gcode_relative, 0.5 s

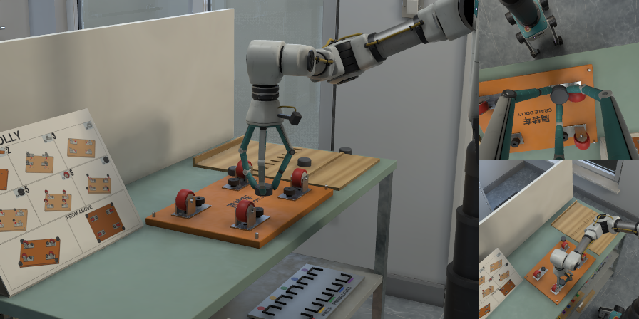R 486 50 104, 0 0 -100, 81 59 0, 34, tips 0 -23 199, 21 12 199, -21 12 199. Base. Camera 143 1662 636, 23 -93 -27, -97 -24 0

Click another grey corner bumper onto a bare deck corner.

G91 G1 X-4.8 Y70.9 Z-35.6 A0.3 B0.2 C2.2 S19.4
